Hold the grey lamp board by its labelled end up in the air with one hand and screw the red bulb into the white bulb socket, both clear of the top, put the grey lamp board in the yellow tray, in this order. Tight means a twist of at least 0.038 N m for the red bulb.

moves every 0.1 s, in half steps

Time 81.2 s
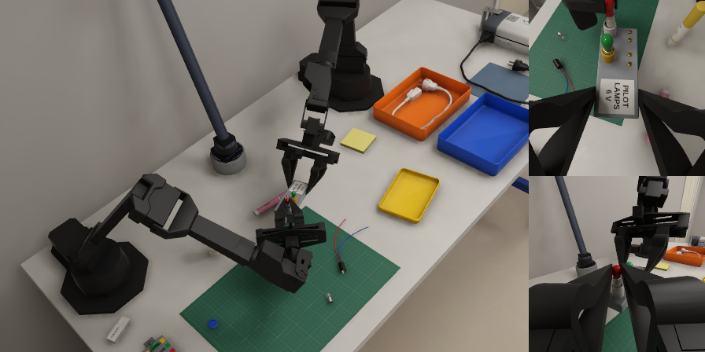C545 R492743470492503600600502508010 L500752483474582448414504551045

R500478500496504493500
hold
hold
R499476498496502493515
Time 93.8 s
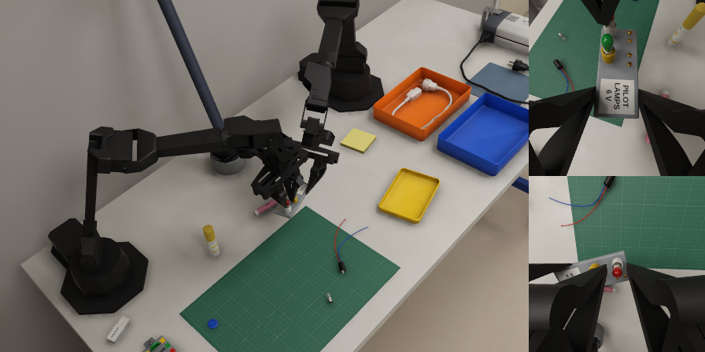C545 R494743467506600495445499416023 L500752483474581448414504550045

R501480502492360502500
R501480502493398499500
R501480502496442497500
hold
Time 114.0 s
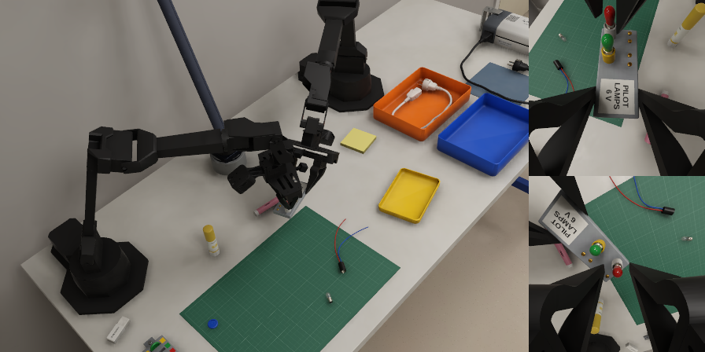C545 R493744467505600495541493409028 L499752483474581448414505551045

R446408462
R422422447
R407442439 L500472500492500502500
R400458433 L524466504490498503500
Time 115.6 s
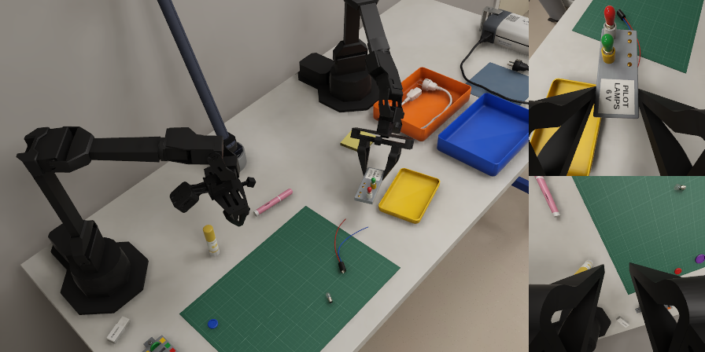C545 R466735449505600495544493410028 L548759498476581446410502544045

L623540537
L613552531500492504500
L597556525499492503500
L569554517
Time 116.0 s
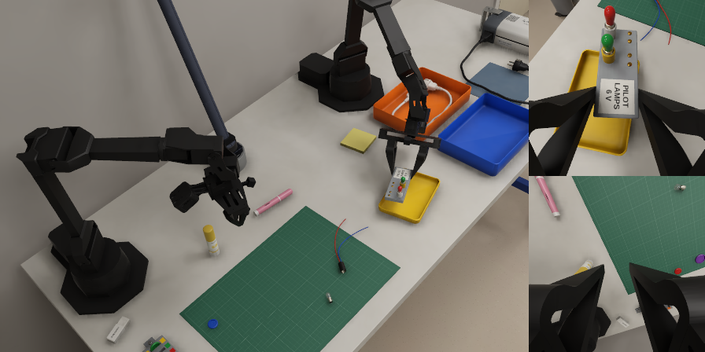C545 R466735449505600495544493410028 L566767502477580445409502541045

L544546512
L523534506
L513522505
hold
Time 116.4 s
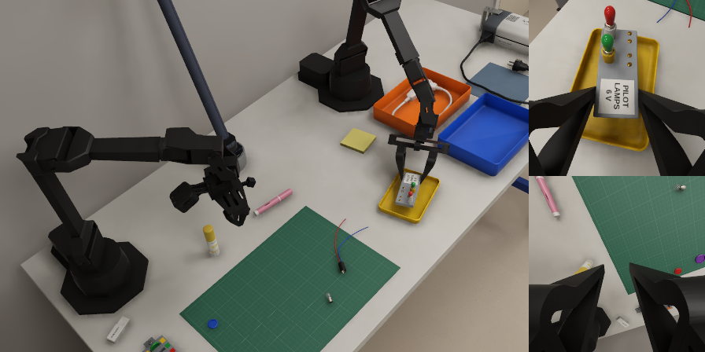C545 R466735449505600495544493410028 L571773504477580445408501540045

hold
hold
hold
L502508490
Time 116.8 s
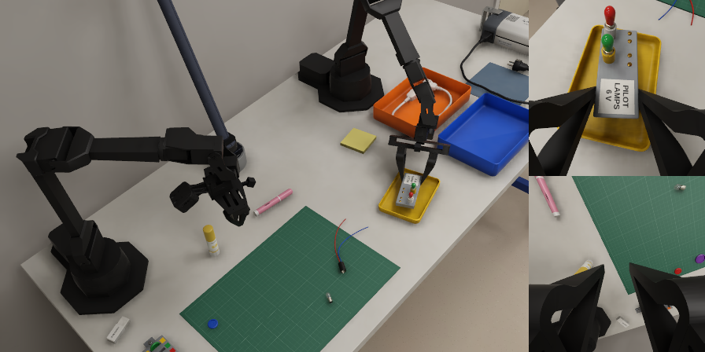C545 R466735449505600495544493410028 L571774504477580445408501540045

L499520485496500500500
L497526486498500501500
L496524491
L497516495
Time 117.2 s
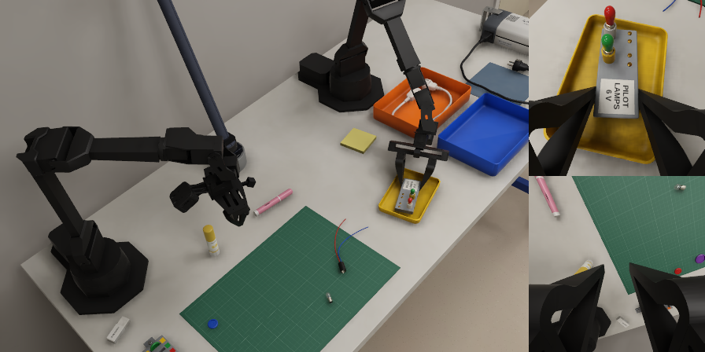C545 R466735449505600495544493410028 L571779503476580445408500540045

L498508496
L499502498498500501500
hold
hold
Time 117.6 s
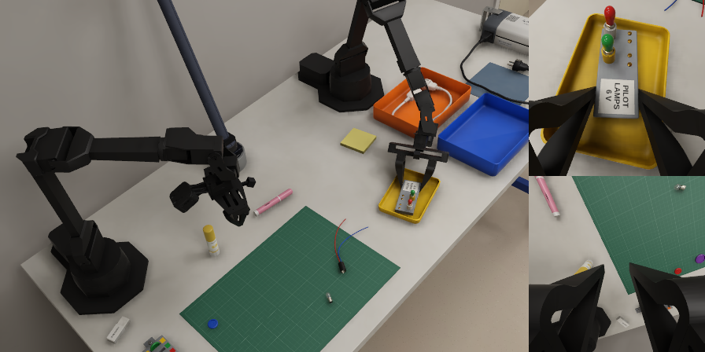C545 R466735449505600495544493410028 L571779503476580444408501540045

L501490497497500499510
L503480492495500498508
L503478492
L505474491
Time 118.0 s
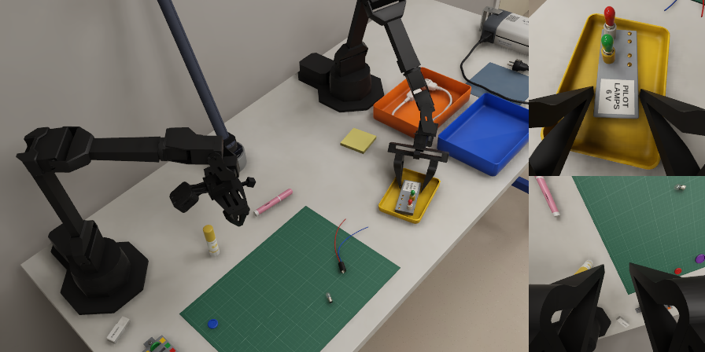C545 R466735449505600495544493410028 L571779503476579444408501540053

L504458489494500496500
L505440488491500495509
L510422488
L513406489
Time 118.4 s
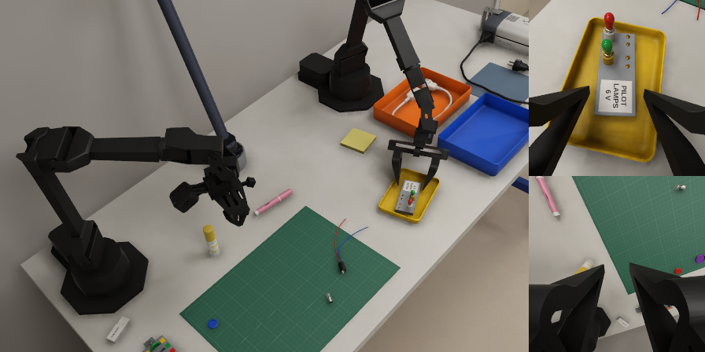C545 R466735449505600495544493410028 L571776504476580445408500540062

L515390495
L519376502490500494500
L518360509
L519350515
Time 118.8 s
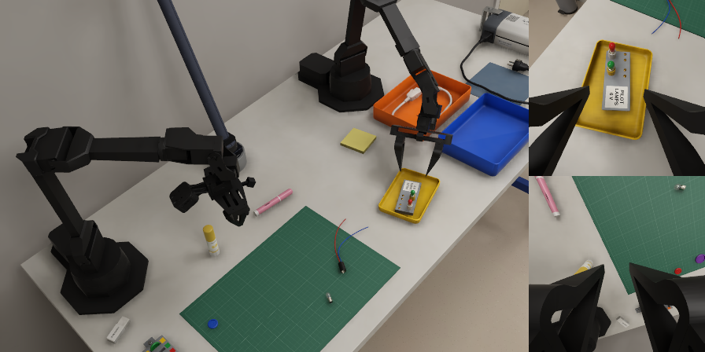C545 R466735449505600495544493410028 L572764505476580445408500540062

L518352518
L517366521492500493500
L513396513
L510424506
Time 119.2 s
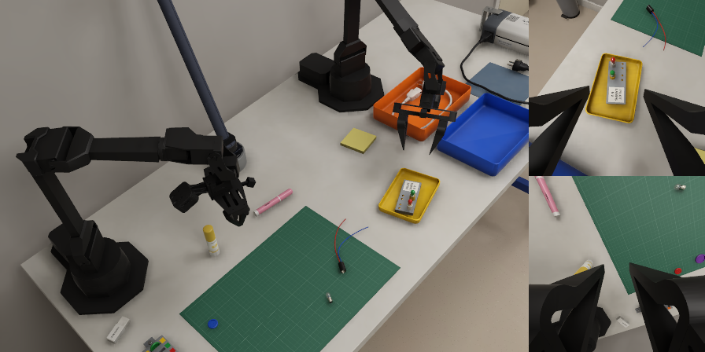C545 R466735449505600495544493410028 L574750509477580445408501540062

hold
hold
L504460496
hold
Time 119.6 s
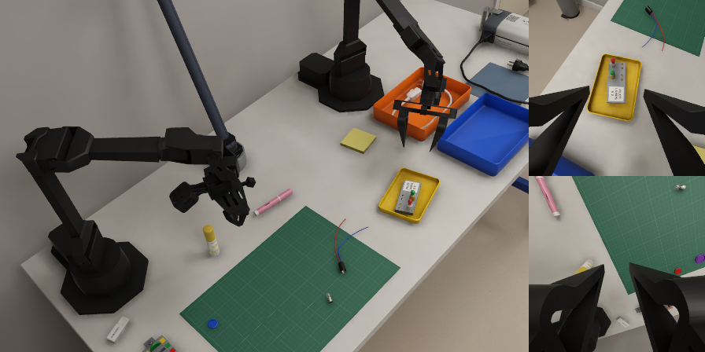C545 R466735449505600495544493410028 L574749509477580445408501540062

hold
hold
hold
hold
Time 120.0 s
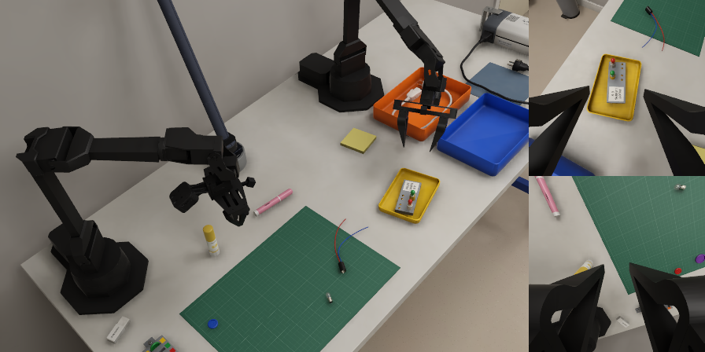C545 R466735449506600495543493410028 L574749509477580445408501540062

hold
hold
hold
hold
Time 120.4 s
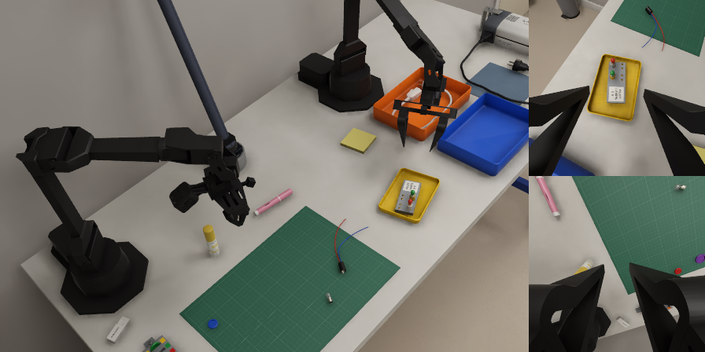C545 R466735449506600495543493410028 L574749509477580445408501540062

done
